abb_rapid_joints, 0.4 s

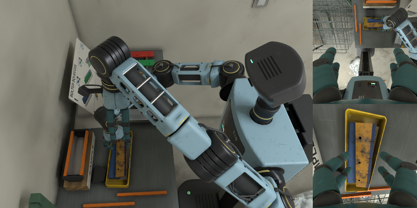R joints 75 24 -85 66 -98 89 36, 538 -144 96, -13 -2 -99, -99 -10 14, 59, tips 19 -38 131, 19 37 131, -19 38 131, -19 -37 131. L joints 138 -6 -112 34 -41 115 -48, 475 18 544, 0 0 -100, 0 -100 0, 112, tips 19 66 131, 19 -66 131, -19 -66 131, -19 66 131. Torso joints 787. Base. Camera 399 421 1125, -3 -61 -80, -100 4 1
T_ROB_R: MoveAbsJ [74.8,24.0,-85.4,66.3,-97.9,89.3,36.5], vmax, fine, tool0;
T_ROB_R: g_MoveTo 59.0;
T_ROB_R: Set_thumb [18.8,-37.7,131.1];
T_ROB_R: Set_index [18.6,37.5,130.9];
T_ROB_R: Set_middle [-18.6,37.5,131.4];
T_ROB_R: Set_ring [-18.6,-37.0,131.3];
T_ROB_L: MoveAbsJ [137.5,-6.3,-112.2,33.6,-41.3,115.3,-48.4], vmax, fine, tool0;
T_ROB_L: g_MoveTo 111.7;
T_ROB_L: Set_thumb [18.6,66.1,131.0];
T_ROB_L: Set_index [18.6,-66.1,131.0];
T_ROB_L: Set_middle [-18.6,-66.1,131.0];
T_ROB_L: Set_ring [-18.6,66.1,131.0];
Set_torso [787.3];
Set_base [0.0,0.0,0.0];

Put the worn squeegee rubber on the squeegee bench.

T_ROB_R: MoveAbsJ [74.7,20.2,-85.2,62.9,-98.2,88.8,40.5], vmax, fine, tool0;
T_ROB_R: g_MoveTo 59.1;
T_ROB_R: Set_thumb [18.8,-37.8,131.2];
T_ROB_R: Set_index [18.6,38.0,130.9];
T_ROB_R: Set_middle [-18.6,37.8,131.4];
T_ROB_R: Set_ring [-18.6,-37.3,131.3];
Set_base [-0.1,-0.1,0.0];
